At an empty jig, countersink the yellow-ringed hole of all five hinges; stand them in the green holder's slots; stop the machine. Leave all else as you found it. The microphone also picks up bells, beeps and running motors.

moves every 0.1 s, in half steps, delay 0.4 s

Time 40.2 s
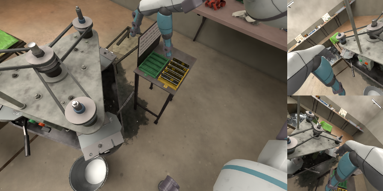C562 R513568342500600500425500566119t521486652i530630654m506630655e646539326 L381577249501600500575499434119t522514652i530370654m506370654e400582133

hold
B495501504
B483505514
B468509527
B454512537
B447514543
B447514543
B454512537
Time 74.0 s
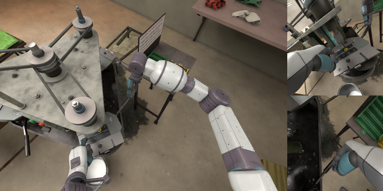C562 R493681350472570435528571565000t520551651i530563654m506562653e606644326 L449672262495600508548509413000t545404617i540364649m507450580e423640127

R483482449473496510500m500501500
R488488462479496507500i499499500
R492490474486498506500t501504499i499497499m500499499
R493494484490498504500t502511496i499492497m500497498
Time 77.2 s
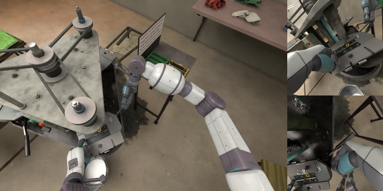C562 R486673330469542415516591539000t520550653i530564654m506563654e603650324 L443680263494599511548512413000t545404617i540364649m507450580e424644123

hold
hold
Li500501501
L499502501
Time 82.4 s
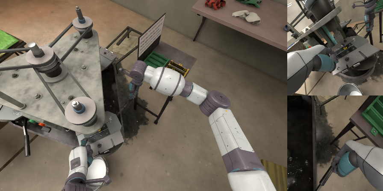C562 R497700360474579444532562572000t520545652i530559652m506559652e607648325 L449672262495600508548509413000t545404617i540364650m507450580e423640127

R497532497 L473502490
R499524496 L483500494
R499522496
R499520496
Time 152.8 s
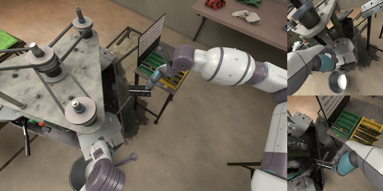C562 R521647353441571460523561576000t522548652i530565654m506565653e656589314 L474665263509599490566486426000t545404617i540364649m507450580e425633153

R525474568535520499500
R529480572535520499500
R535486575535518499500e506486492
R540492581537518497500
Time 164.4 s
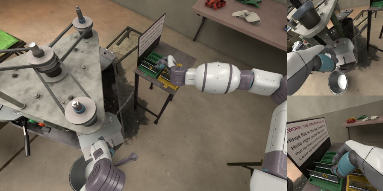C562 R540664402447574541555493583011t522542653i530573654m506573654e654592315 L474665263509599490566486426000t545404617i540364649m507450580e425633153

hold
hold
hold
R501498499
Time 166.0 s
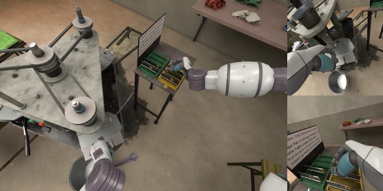C562 R563653389447574542555493583013t522541653i530575654m506575654e665562297 L474665263509599490566486426000t545404617i540364649m507450580e425633153

R555508488e550522459
R537506492e531516472
R518504496
hold
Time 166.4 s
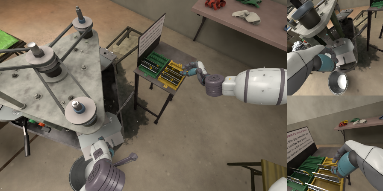C562 R582655384446573542555493583013t522541653i530575654m506575654e676559285 L474665263509599490566486426000t545404617i540364649m507450580e425633153

R499500501500500500500
R500500500
hold
hold
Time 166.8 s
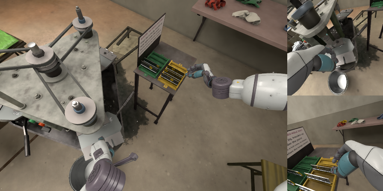C562 R587656383446573542555493583013t522541653i530575654m506575654e680561281 L474665263509599490566486426000t545404617i540364649m507450580e425633153

hold
hold
hold
hold
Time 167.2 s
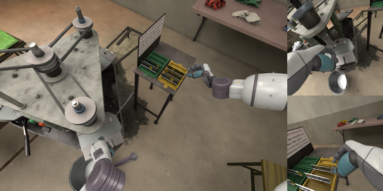C562 R587656383446573542555493583013t522541653i530575654m506575654e680561281 L474665263509599490566486426000t545404617i540364649m507450580e425633153

hold
hold
hold
hold
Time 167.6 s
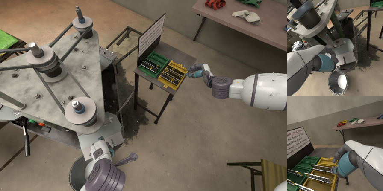C562 R587656383446573542555493583013t522541653i530575654m506575654e680561281 L474665263509599490566486426000t545404617i540364649m507450580e425633153

hold
hold
hold
hold
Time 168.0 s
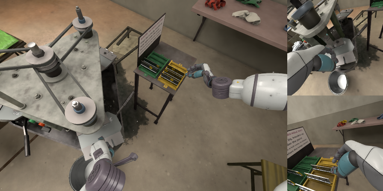C562 R587656383446573542555493583013t522541653i530575654m506575654e680561281 L474665263509599490566486426000t545404617i540364649m507450580e425633153

hold
R491510508e506526511
R483522514e510552521
R477530517e510566527
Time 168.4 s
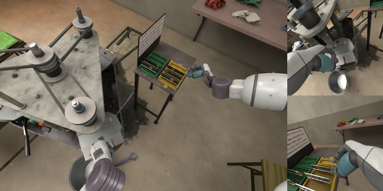C562 R587656383446573542555493583013t522541653i530575654m506575654e680561281 L474665263509599490566486426000t545404617i540364649m507450580e425633153

R477530517e505562525
R479526515e497546525
R482522513501500499500
R490514507
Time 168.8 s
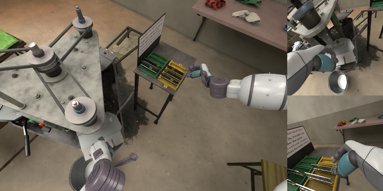C562 R585660385446573541555494583013t522541653i530575654m506575654e682569284 L474665263509599490566486426000t545404617i540364649m507450580e425633153

hold
R500500500
hold
hold
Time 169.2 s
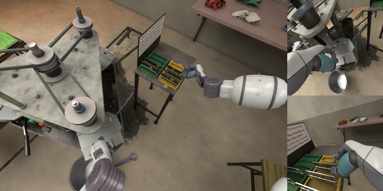C562 R581664388446573542555493583013t522541653i530575654m506575654e680575289 L474665263509599490566486426000t545404617i540364649m507450580e425633153

hold
hold
Rt499499500i499501500
Rt499502500i499498500m500497500
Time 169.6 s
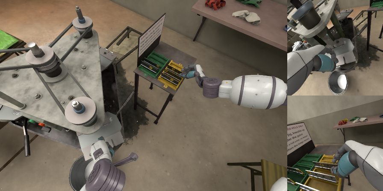C562 R581664388446573542555493583013t522541653i530575654m506575654e680576289 L474665263509599490566486426000t545404617i540364649m507450580e425633153

Rt500503501i500497501m500496501
hold
Rt500504500i500495500m500495500
Rt500505500i500494500m500494500
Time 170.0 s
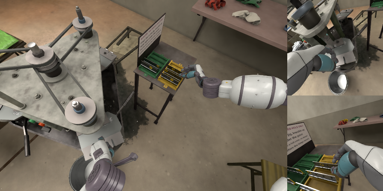C562 R581664388446573542555493583013t521541653i530575654m506575654e680575289 L474665263509599490566486426000t545404617i540364649m507450580e425633153

Rt500505500i500494500m500494500
Rt500505500i500494500m500495500
Rt500502499i500498499m500499499
Rt501509496i500494497m500498498
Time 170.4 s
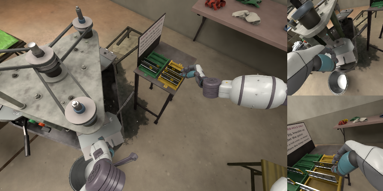C562 R581664388446573542555493583003t521546653i530570655m506569655e680575289 L474665263509599490566486426000t545404617i540364649m507450580e425633153

Rt502517494i499490496m500495497
Rt502520493i499488495m500494497
Rt502519493i499488495
Rt502519493i500487495m501493497
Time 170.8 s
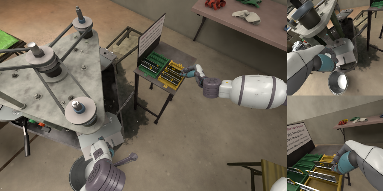C562 R581664388446573542555493583000t521547653i530567655m506566655e680575289 L474665263509599490566486426000t545404617i540364649m507450580e425633153

hold
hold
hold
hold
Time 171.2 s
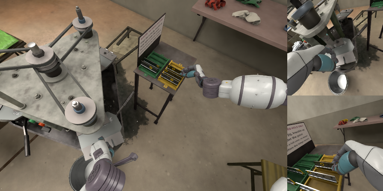C562 R581664388446573542555493583000t521549653i530566655m505566654e680576289 L474665263509599490566486426000t545404617i540364649m507450580e425633153

hold
hold
hold
R500488500
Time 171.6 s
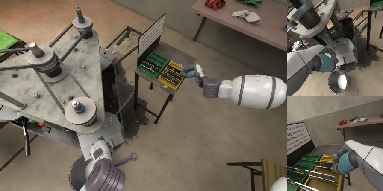C562 R581664388446573542555493583000t522549653i531566655m506566654e680576289 L474665263509599490566486426000t545404617i540364649m507450580e425633153

R500470500
R503444497
R507420493
R511400489
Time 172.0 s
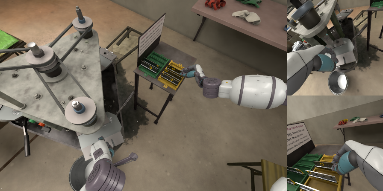C562 R581664388446573542555493583000t522549653i531566655m506566654e680575289 L474665263509599490566486426000t545404617i540364649m507450580e425633153

R513390487
R500406469491496503500
R478440443479488504500
R458472423469484505500
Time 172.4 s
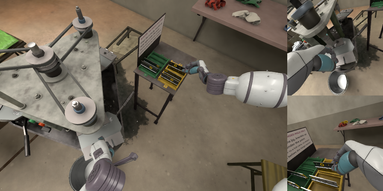C562 R582650387446573542555493583000t522549653i531566655m506566654e683568282 L474665263509599490566486426000t545404617i540364649m507450580e425633153

R451490419466482505500
R445502419463482505500
R443510425463482505500
R437516433463482505500
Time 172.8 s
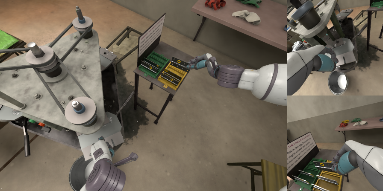C562 R579636377443577530550504586000t522549653i531566655m506566654e683555273 L474665263509599490566486426000t545404617i540364649m507450580e425633153

R431520439463482505500
R425524444462480507500
R423528450462482507500
R423532453463482505500
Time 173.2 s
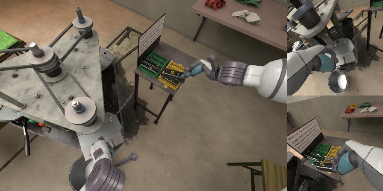C562 R567637360439579504540527588000t522549653i531566655m506566654e678547273 L474665263509599490566486426000t545404617i540364649m507450580e425633153

R423532453463482505500
R421530451463482505500
R421530451463482505500
R421532451465482507500e466590576
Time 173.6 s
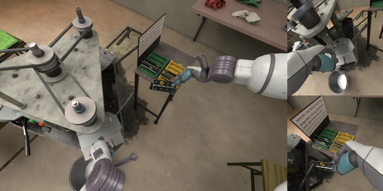C562 R552643348437574477529550582000t522549653i531566655m506566654e674554284 L474665263509599490566486426000t545404617i540364649m507450580e425633153

R420532453465482507500
R421532454465482507500
R424532454463482505500
R425534458463484505500
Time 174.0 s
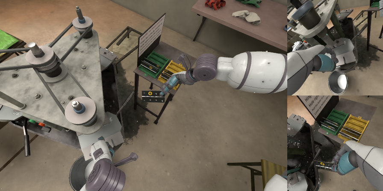C562 R536649337439563452517570569000t522549653i531566655m506566654e667569299 L474665263509599490566487426000t545404617i540364649m507450580e425633153

R425536461465484507500
R430538466465482507500
R431540470465482507500
R434542475463484505500
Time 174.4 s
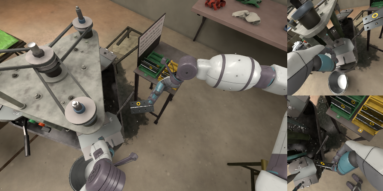C562 R520655327444546431508586551000t522549653i531566655m506566654e657590313 L474665263509599490566487426000t545404617i540364649m507450580e425633153

R437546478463484505500
R439546481465484507500
R442548484465484507500
R446546488467484507500
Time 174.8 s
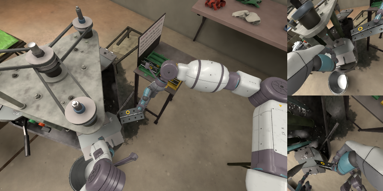C562 R506662320452525416500596528000t522549653i531566655m506565654e643615322 L474665263509599490566487426000t545404617i540364649m507450580e425633153

R452542488472486505500
R462530490477490503500e439554501
R475520491484492501500
R487510496491496503500
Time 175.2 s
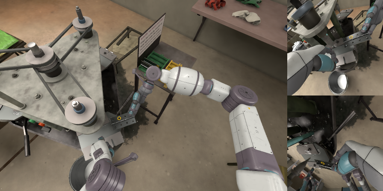C562 R495671316462501408494600504000t522549653i531566655m506565654e626638324 L474665263509599490566487426000t545404617i540364649m507450580e425633153

hold
R500500500
Rt502519493i498486494m500494497
hold
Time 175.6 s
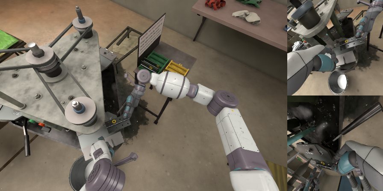C562 R489675314468489406493599491000t522549653i531566655m506566654e616646324 L474665263509599490566486426000t545404617i540364649m507450580e425633153

hold
R500500500499500499500
hold
hold
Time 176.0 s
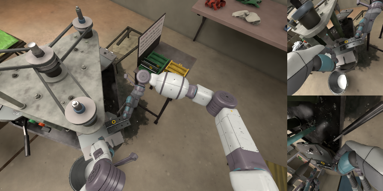C562 R489676314468489406492599491000t522549653i529566655m506565654e616646324 L474665263509599490566486426000t545404617i540364649m507450580e425633153

hold
hold
hold
hold
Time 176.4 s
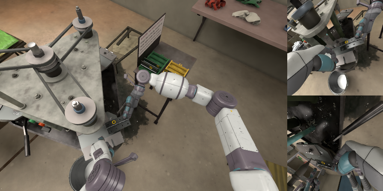C562 R489676314467489406493599491000t521549653i529566655m506565654e616647324 L474665263509599490566486426000t545404617i540364649m507450580e425633153

hold
hold
hold
hold
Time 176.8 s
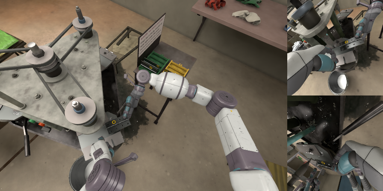C562 R489676314467489406493599491000t521549653i529566655m506565654e616647324 L474665263509599490566486426000t545404617i540364649m507450580e425633153

hold
hold
R497502500506498500500 L513504507503502503500
R492504500511498500500 L527510519507506504500
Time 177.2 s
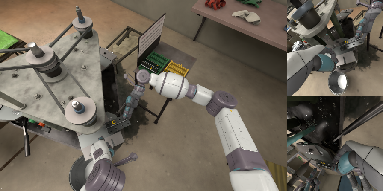C562 R489676314467489406493599491000t521549653i529566655m506565654e616647324 L474665263509599490566486426000t545404617i540364649m507450580e425633153

R490506499514498500500 L548518531511510509500e513508530
R493510499513498499500 L562522540515512510500e517512540
R496514499508498500500 L576526549520514514500e521518550
R499520499 L580530553521516513500e526526553
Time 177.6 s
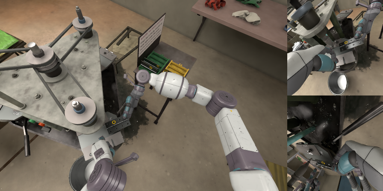C562 R489676314468492405493600494000t521549653i529566655m506565654e615646324 L476666265508599492565489425000t545404617i540364649m507450580e426634155

R497522500 L579530551520516514500e528524554
R499520499 L575526547520516514500e529522550
R499516499500502500500 L563524539517514511500e525520540
R501508499500504500500 L551518531516510507500e520516531
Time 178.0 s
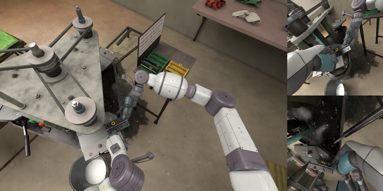C562 R488679314470499405493600501000t521549653i529566655m506565654e614646324 L490671275499600504558504419000t545404617i540364649m507450580e430637165

R504504499500508500500 L532512521510506504500e514512520
R507500496500510500500 L521508513506504503500
R506496497500508500500 L508502506
hold
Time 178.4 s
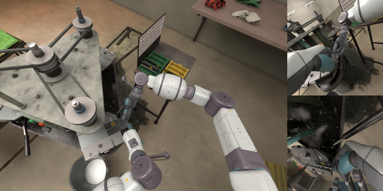C562 R487683314469498405493600501000t521549653i529566655m506565654e614647324 L502676284491598515549518415000t545404617i540364649m507450580e435641174

hold
hold
hold
hold
